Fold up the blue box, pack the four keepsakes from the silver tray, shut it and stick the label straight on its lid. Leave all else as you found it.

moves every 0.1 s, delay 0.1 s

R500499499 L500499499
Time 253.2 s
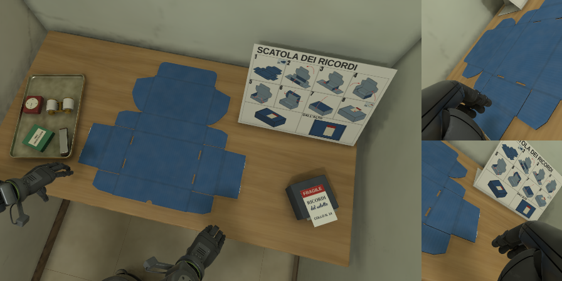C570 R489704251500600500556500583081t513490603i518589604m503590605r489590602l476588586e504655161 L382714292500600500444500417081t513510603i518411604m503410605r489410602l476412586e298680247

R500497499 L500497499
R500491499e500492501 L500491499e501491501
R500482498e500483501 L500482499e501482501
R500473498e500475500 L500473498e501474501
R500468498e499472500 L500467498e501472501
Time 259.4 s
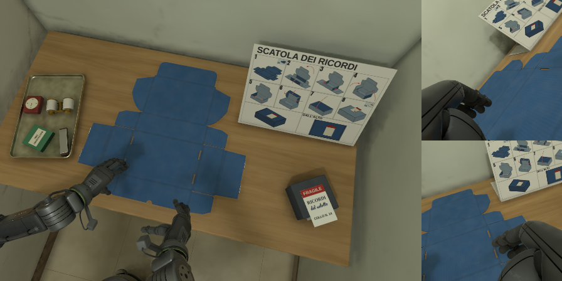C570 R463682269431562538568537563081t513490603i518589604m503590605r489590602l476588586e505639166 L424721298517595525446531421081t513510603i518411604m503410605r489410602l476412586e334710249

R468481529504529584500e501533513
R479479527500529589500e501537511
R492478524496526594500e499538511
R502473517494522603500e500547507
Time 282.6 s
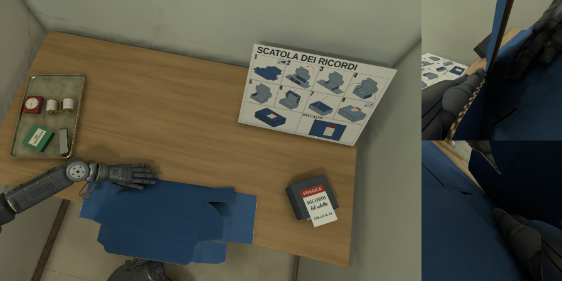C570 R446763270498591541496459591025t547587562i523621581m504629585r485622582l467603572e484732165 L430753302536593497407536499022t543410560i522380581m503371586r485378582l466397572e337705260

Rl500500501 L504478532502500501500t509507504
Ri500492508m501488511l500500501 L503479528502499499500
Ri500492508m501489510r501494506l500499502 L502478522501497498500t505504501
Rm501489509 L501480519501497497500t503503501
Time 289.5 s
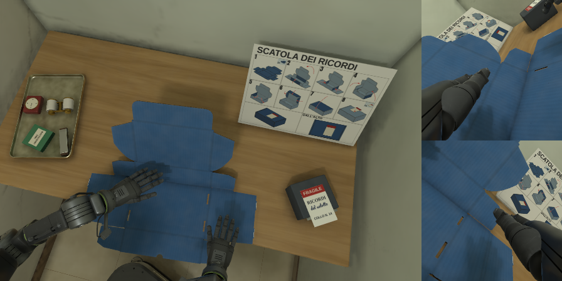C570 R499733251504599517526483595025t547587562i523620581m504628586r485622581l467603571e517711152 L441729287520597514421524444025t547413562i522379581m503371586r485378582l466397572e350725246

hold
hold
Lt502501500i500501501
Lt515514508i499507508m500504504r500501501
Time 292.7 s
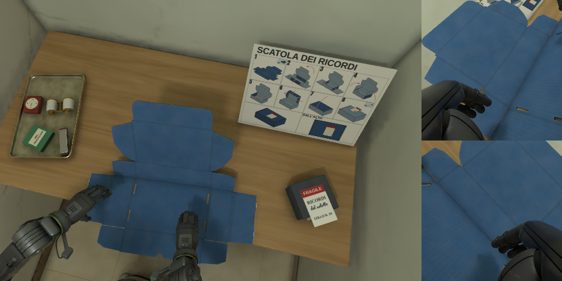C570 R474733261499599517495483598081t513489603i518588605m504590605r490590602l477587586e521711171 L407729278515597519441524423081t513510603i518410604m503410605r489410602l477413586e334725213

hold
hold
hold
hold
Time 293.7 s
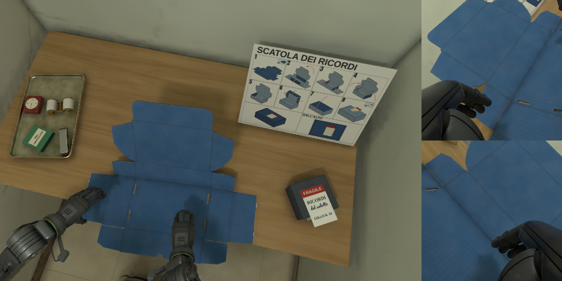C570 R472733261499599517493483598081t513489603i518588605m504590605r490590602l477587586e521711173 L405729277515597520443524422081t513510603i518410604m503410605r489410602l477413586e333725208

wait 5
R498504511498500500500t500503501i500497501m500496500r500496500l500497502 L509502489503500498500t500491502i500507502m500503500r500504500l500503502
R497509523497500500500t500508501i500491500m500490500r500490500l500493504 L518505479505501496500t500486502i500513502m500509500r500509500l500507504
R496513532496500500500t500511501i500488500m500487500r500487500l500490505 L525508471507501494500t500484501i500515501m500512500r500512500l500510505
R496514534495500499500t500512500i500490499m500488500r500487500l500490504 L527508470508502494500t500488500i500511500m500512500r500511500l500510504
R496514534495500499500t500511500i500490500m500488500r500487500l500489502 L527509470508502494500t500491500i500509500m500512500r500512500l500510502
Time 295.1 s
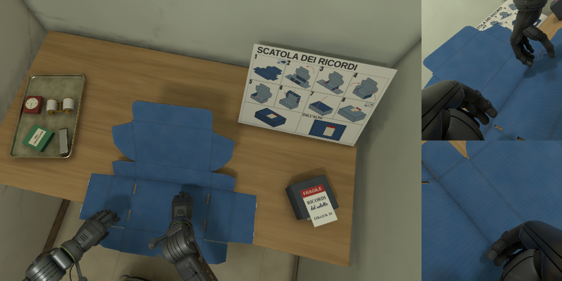C570 R470741279499600508492492599042t513511605i518564605m504566605r490565602l477565592e511712189 L420733262525591533445541428046t513489605i518430606m503431605r489431602l477428592e339733192

Rt500503500m500496500r500497500 L527508470508501494500t500499500i500501500m500501500
Rt500499500m500499500 L527508470508502494500t500504500i500501500m500503500
Rt500507498i500495499m500497499 L527509469508502494500
Rt500502500i500499500m500499500 L527509469508502494500m500501500
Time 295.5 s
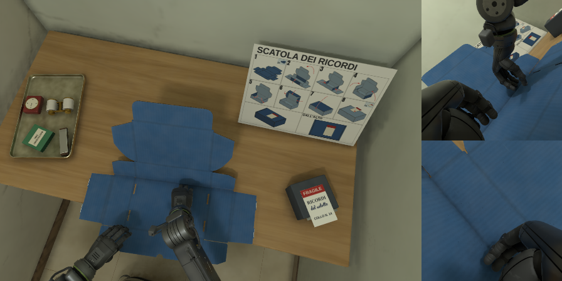C570 R469744285499600505493495600029t513518605i518559605m504559605r490560602l477561592e507711194 L430736252532585541447552433041t513485604i518432605m503431605r489432602l477430592e345736179

Rt500507499i500497500m500498500 L525508471507502494500t500501500e514500467
Rt500498501i500502501m500501501 L518505480505501495500e508499480
Ri500502500 Le503499492
L502501496
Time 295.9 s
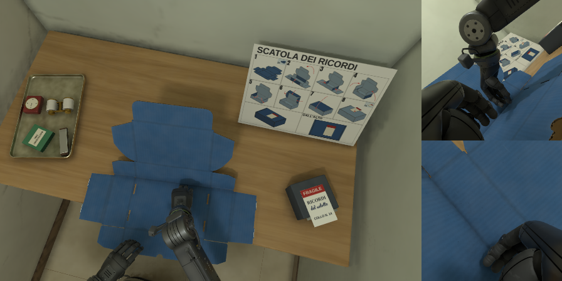C570 R469744285499600505493495600022t513523604i518557605m504558605r490560602l477561592e507711194 L439739243538579547449561439044t513489604i518433605m503433605r489432602l477430592e350736167

hold
hold
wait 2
R499499500 L499499500
L498500500
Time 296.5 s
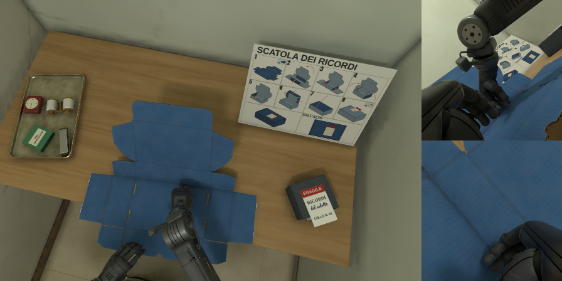C570 R469744285499600505493495600026t513520605i518559605m504559606r490560602l477561592e507711193 L440739242539579548450562439044t513489604i518433605m503433605r489432602l477430592e350736166

hold
L499500500
hold
hold
R499503499 L500508500
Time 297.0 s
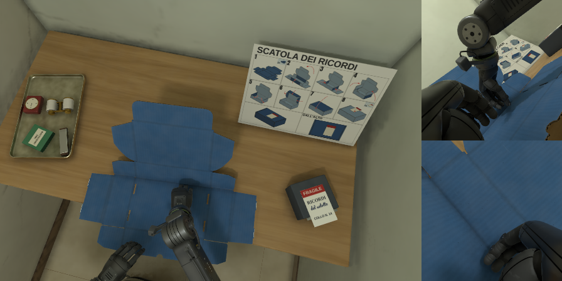C570 R469744285499600505493495600026t513520605i518559605m504559606r490560602l477561592e507711194 L439739243539579548450562439044t513489604i518433605m503433605r489432602l477430592e350736166

R499507499 L499517500
R499511499 L499524501
R499512499 L499526501
R499512499 L500526501
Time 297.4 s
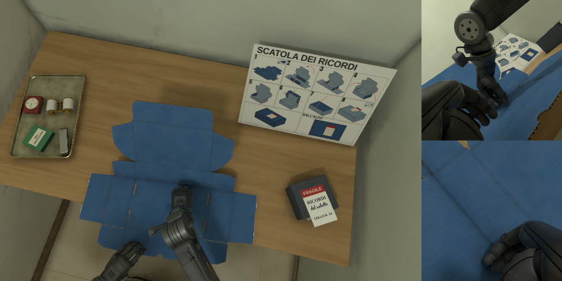C570 R469746285499600505493495600026t513520605i518559605m504559606r490560602l477561592e506712193 L439745243539579548450562439044t513489604i518433605m503433605r489432602l477430592e350736165

R500511499 L500524501
R500510499 L500517501
Rt500499500
hold
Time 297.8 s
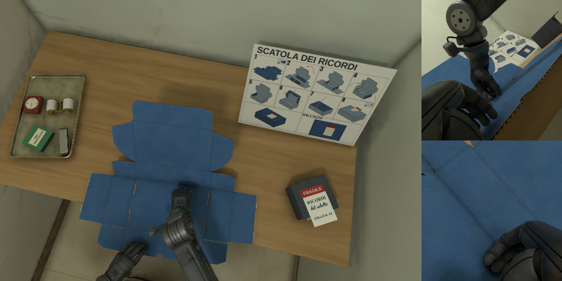C570 R469748285499600505493494600026t512521604i518559605m504559606r490560602l477561592e506712193 L439752243540578548450562439044t513489604i518433605m503433605r489432602l477430592e351735163

hold
Rt500498501
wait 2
Rt501498501
L501500502
hold
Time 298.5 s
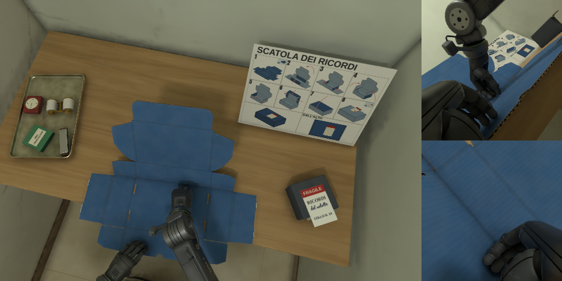C570 R469748285499600505493495600026t512521604i518559605m504559606r490560602l477561592e506712193 L439753243539578548450562439044t513489604i518433605m503433605r489432602l477430592e351735163

Rt501497501
Rt501497502
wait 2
L501500508
L502500515
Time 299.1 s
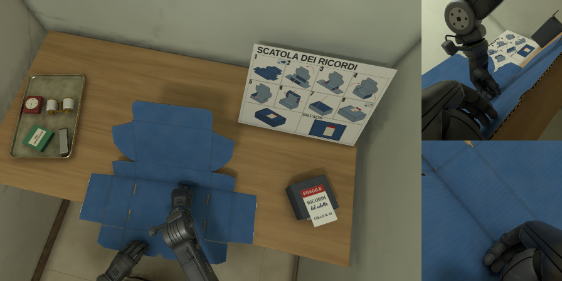C570 R469748285499600505493495600026t512521605i518559605m504559606r490560602l477561592e506712193 L439753244539578548450562439044t513489604i518433605m503433605r489432602l477430592e351736164

Rt501496501 L503498520
L503495518499501501500
L502488511498501502500
L501482505497502503500
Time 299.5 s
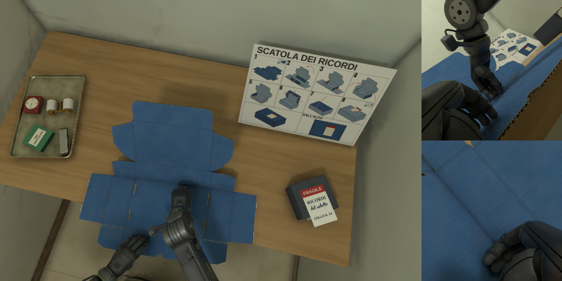C570 R469748285499600505493495600026t512521605i518559605m504559606r490560602l477561592e506712193 L440752249539579548450562439044t513489604i518433605m503433605r489432602l477430592e352737170

Rt501496500 L501477502496502503500
L502475503496502503500
L502475506495502504500t499498500
L503475510494503505500t498496500
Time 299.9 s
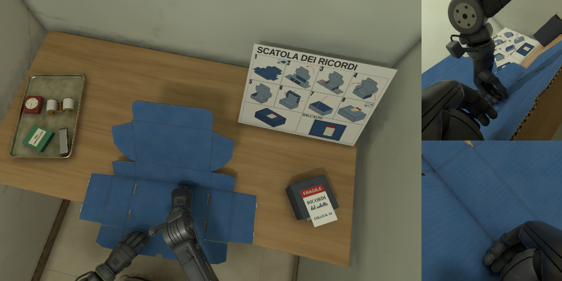C570 R469748285499600505493495600027t512520604i518559605m504559606r490560602l477561592e506712193 L440746250537582544447557438047t514492604i518433605m503433605r489432602l477430592e350737177

Rt501495501 L504475515492503507500t498494500
L505475520491503509500t498493500
Rt501494502 L506477527489502511500t498492500
L507480532488500511500t498491500
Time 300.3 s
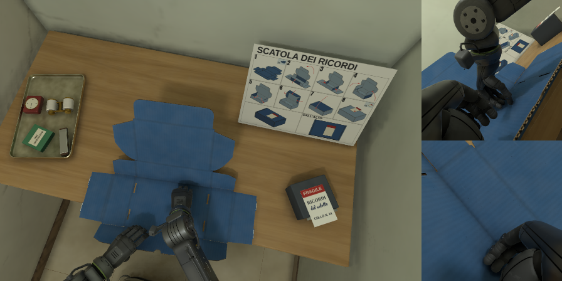C570 R469748285499600505493495600026t513521604i518559605m504559606r490560602l477561592e506712193 L441738254532588536441548435048t514493605i518433605m503433605r489432602l477430592e352736189

L508486537488499511500e526487555
L508493539490498509500t497490499e518482555
Rt501493501 L507501540492498507500e512482546
L505508539495497505500t497489499e510485533
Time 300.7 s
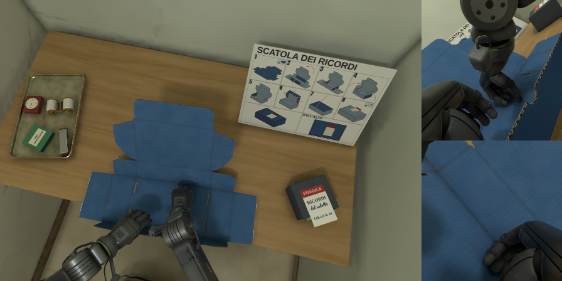C570 R469748285499600505493495600025t513522604i518559605m504559606r490560602l477561592e506712193 L443733265521595523436531429048t513493605i518433605m503433605r489432602l477430592e360733208

Rt501492501 L505515536496497503500t498489499
Rt501492502 L504519531497498503500
L503516521
Lt497490499
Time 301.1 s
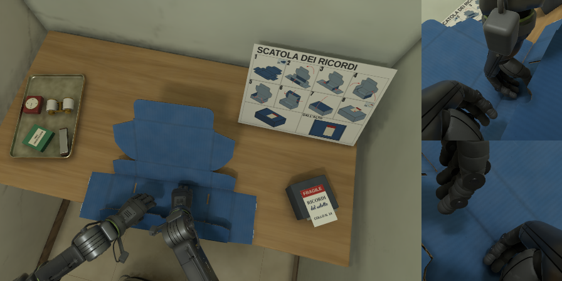C570 R469748285499600505493495600026t513521604i518559605m504559606r490560602l477561592e506712193 L445737277515597518437523426045t513490604i518433605m503433605r489432602l477430592e363728217

hold
Rt501489501 Lt495486499
hold
Rt501488501 L500507505t495485499
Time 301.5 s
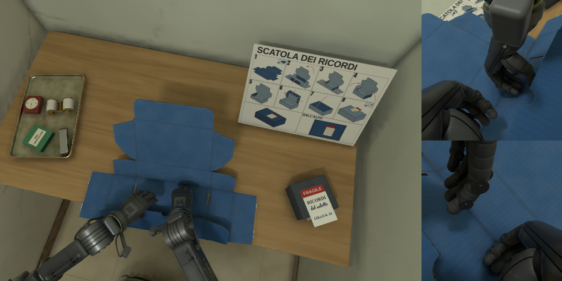C570 R469748285499600505493495600024t513522604i518559605m504559606r490560602l477561592e505712193 L445738278514598516437521425047t515492604i518433605m503433605r489432602l477430592e365727219

Lt494484499
Rt501488502 L500506504502500499500
Rt501487502 L499499495503501498500t494483498
L497491486503501497500t493482498
Rt501487501 L496486477504502497500
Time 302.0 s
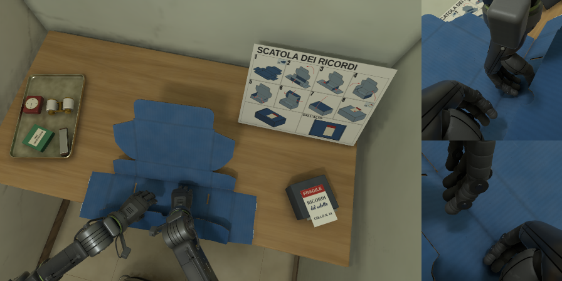C570 R469748285499600505493494600025t513521604i518559605m504559606r490560602l477561592e506712193 L445737277514597517437522426044t513489605i518433605m503433605r489432602l477430592e364728218

Rt501487501 L496486472504502497500
L496490471504502497500t499495499
L496495473504502496500t500499500
L496499476505502495500t502502500
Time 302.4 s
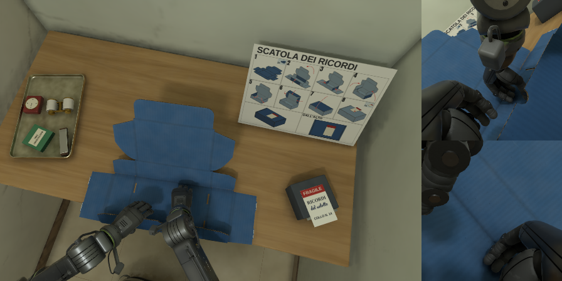C570 R469748285499600505493495600027t513520604i518559605m504559606r490560602l477561592e506712194 L443733269518596521437528428032t508477603i518433605m503433605r489432602l477430592e361730214

L496502476505502494500t503505501
L497504477506502494500t503507501
Rt501489501 L496504478506502494500t502507501
L495494481505502495500t502507500
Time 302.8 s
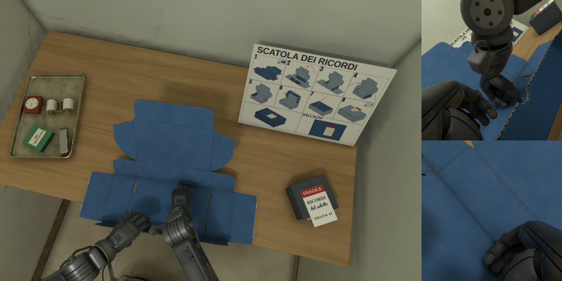C570 R469748285499600505493495600027t513520604i518559605m504559606r490560602l477561592e506712194 L442733261525593527437537431037t511483604i518433605m503433605r489432602l477430592e356733206

L492481485504502497500t501505500
L483469492502501498500
L475465498
L478474501
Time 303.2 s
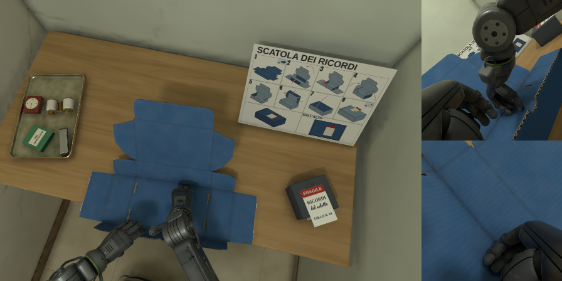C570 R469748285499600505493495600027t513520604i518559605m504559606r490560602l477561592e506712194 L439726256529591531438542434043t512488604i518433605m503433605r489432602l477430592e351733202

hold
hold
hold
Rt501490502
R500508498 L499500501t500503500i500497500m500497500r500498500l500498500
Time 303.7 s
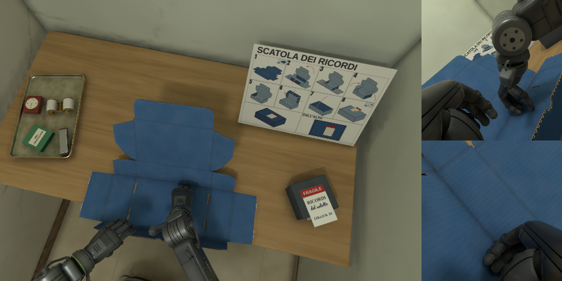C570 R469748285499600505493495600027t513520604i518559605m504559606r490560602l477561592e506712194 L434721256529591531438542434043t512488604i518433605m503433605r489432602l477430592e348732205

R501502499 L494500503499501501500t500509500i500492500m500492500r500492500l500494500
R503496501 L488500506498501502500t500514500i500487500m500487500r500487500l500490498
R508495508 L483500508498501503500t500513500i500488500m500487500r500488500l500491497
R512496514t500492500 L481499507497502503500i500492500m500492500r500492500l500493497
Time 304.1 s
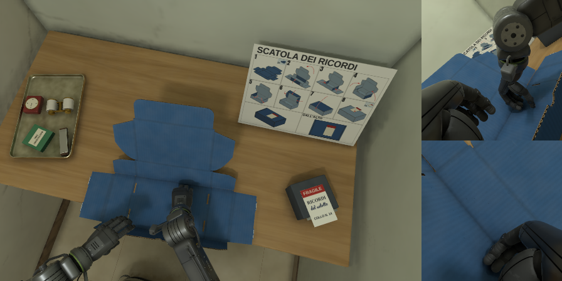C570 R469747286499600505493495600032t514515606i518559605m504559606r490560602l477561592e506712194 L432721258528591529437541434064t512499604i518422605m503422605r489422603l477422591e346731205

R513497519501501500500t499503499 L480499507497502503500
R511499520t499508499 L480500507497502504500
R508499520t499508499 L481501508497501504500
R505499519 L481500508497502503500
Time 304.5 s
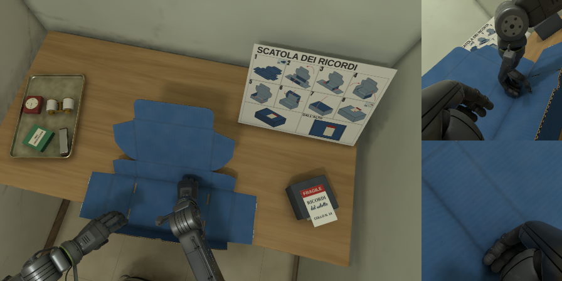C570 R473747292499600505494495600031t513516605i518559605m504559606r490560602l477561592e505710197 L425721260525593525433536434075t512504604i518417605m503417605r489417603l477418589e340728208

R504499519 L481500507497502503500
R503499519 L481500507497502503500
R503499519t500501500 L481500507497502503500e479483510
R503499517 L481500508497501503500e474478513
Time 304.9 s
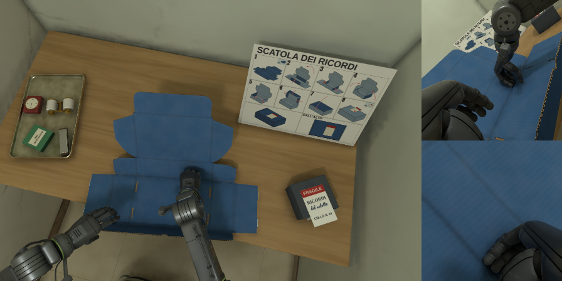C570 R475747300499600505494495600027t513519605i518559605m504559605r490560602l477561592e501707202 L418722263522595521431531435075t512504604i518417605m503417605r489417603l477418589e334725210

R502499512 L481500508498501503500e475478512
L481501507497501504500e480482508
L482500507497502503500e484486505
L482499507497502503500e486487503
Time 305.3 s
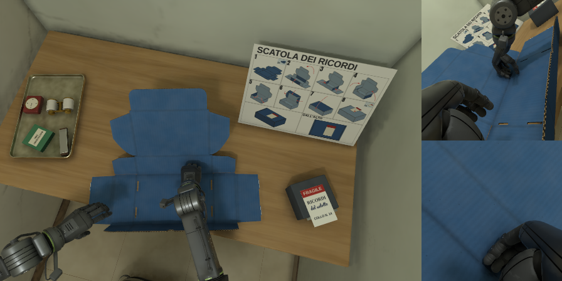C570 R475747304499600505494495600027t513520605i518559605m504559605r490560602l477561592e498705206 L412722266519597517429526435075t512504604i518417605m503417605r489417603l477418589e326718213

L482500507497502503500e487488503
L481500508497502504500e488488503
L481500507497502504500
L482500507498502503500
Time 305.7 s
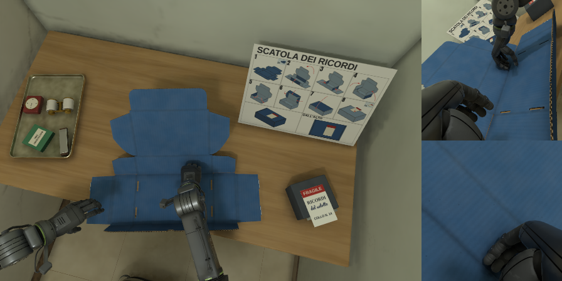C570 R475747304499600505494495600027t513520605i518559605m504559606r490560602l477561592e498705206 L405722269516598513426521436075t512504604i518417605m503417605r489417603l477418589e321713214

L487500504498501502500
L494500502
hold
hold
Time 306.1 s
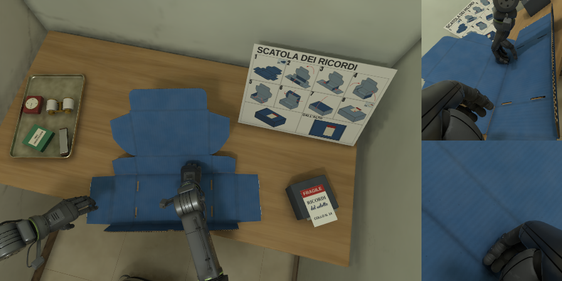C570 R475747304499600505494495600027t513520605i518559605m504559606r490560602l477561592e498705206 L401722270514598511425517436075t512504604i518417605m503417605r489417603l477418589e318710214

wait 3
L500499498
L500499497
hold
hold
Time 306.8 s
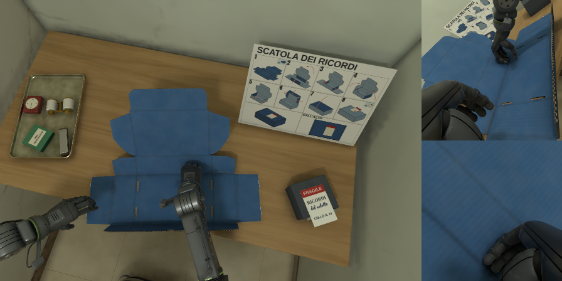C570 R475747304499600505494495600027t513520605i518559605m504559606r490560602l477561592e498705206 L401722270514598511425517436075t512504604i518417605m503417605r489417603l477418589e318710215

hold
R500498494t500498500i500502500m500503500r500502500l500503500 L499504518500501501500
R500497489t500492500i500508500m500508500r500508500l500508500 L498509538499503502500
R500497486500499500500t500487500i500513500m500513500r500512500l500513500 L497513553498504503500
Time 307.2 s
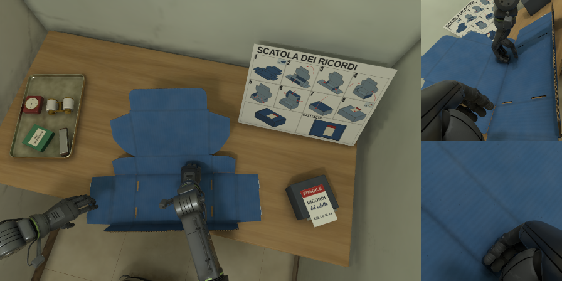C570 R475746303499600506494494600029t513519605i518560605m504561606r490561602l477562592e499705206 L401723273513599511424517437075t512504604i518417605m503417605r489417603l477418589e318710215

R500499486499498500500t500483500i500517500m500516500r500517500l500515498 L497513557498505504500
R499499487499497500500t500485500i500515500m500514500r500514500l500512497 L496513557498504504500
R498500488499495500500i500509500r500510500 L496512558499504504500
R498500489499495500500r500504500 L496513557499504503500
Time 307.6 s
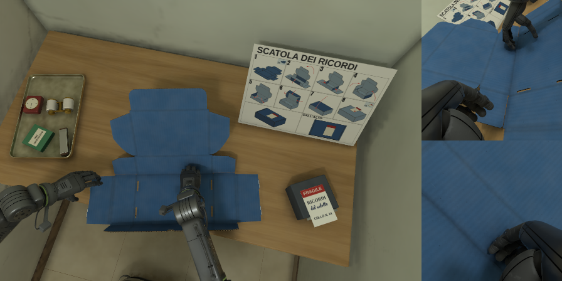C570 R475746299500600505491495599066t513501605i518579605m504578606r490579602l476579590e502707202 L399728293509599506420511441075t512504604i518417605m503417605r489417603l477418589e325708224

R498501489498494500500 L497514556499504503500
R498500489498495500500 L502517549499504503500
R498501489498494500500e507498497 L508521540
R498500489499494500500 L514524527500502502500
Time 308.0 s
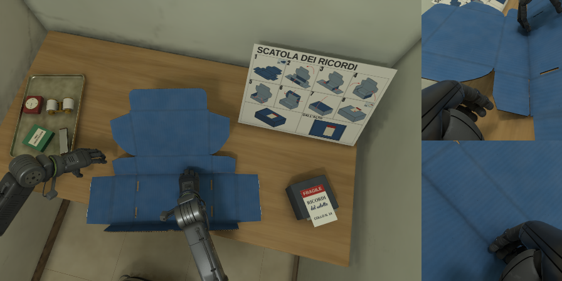C570 R474746295500600503485497599070t513498605i518581605m504580606r490581602l476581589e504707200 L398734311506600503417507445075t512504604i518417605m503417605r489417603l477418589e336705235

R498501490499494500500 L518525517
R499502491 L520525509
R498505493499497500500 L520524505
R499507495 L514518502
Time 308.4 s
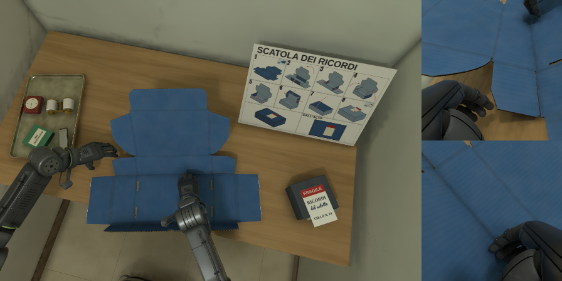C570 R474747292500600502479498598070t513498605i518581605m504580606r490581602l476581589e506707199 L404743318505600502416506446075t512504604i518417605m503417605r489417603l477418589e347705240

R499508497
R500506498
Rm500501500
L501499500
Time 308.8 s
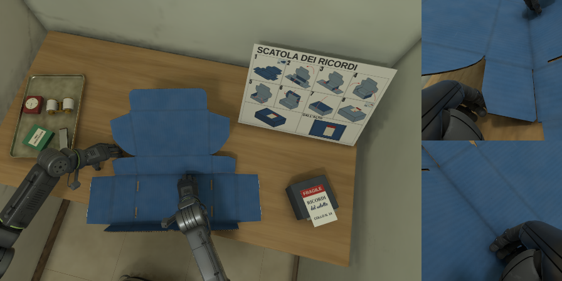C570 R473748291500600502478498597070t512498605i518581605m503581605r490581602l476581589e506707198 L407746318505600503416506446075t512504604i518417605m503417605r489417603l477418589e350706240

hold
Rm500501500 L501499500
Rt501500499
hold
L497499492501502499500
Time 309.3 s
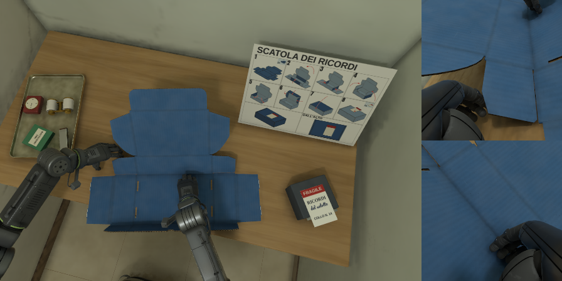C570 R473748291500600501478499597070t512498605i518581605m503581605r490581602l476581589e506707198 L407746318505600503416506446075t512504604i518417605m503417605r489417603l477418589e351706240

Rt501500500 L492497478502507498500
L490495465502511496500
L493494458503513494500
Rt501500501 L502490459503513493500
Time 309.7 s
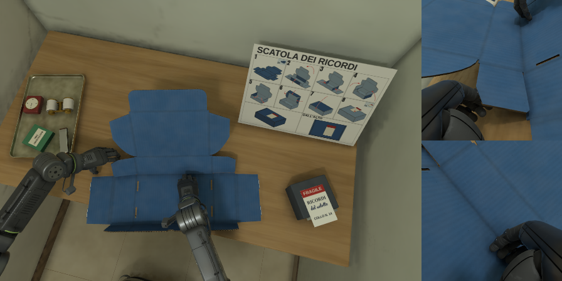C570 R473748291500600502478498597071t512498604i518581605m503581605r490581602l476581589e506707198 L405745313507600505413509451075t512504604i517416605m503417605r489417603l477418589e345708236

L512484463502513494500
L523480470501512496500i501501500
L532480477500510498500
L538484483500505499500
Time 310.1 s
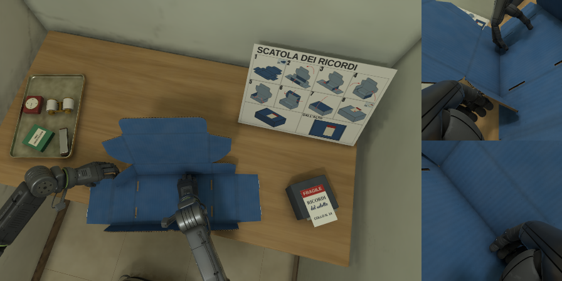C570 R473748291500600501478499597070t512498605i518581605m503581605r490581602l476581589e506707198 L408740300515599507408516465074t512504604i517417605m503417605r489417603l477418589e338711231

L540488486499496499500
L539494489499487499500
Rm500502501 L538498492500481499500i500499500
L536502495501478499500
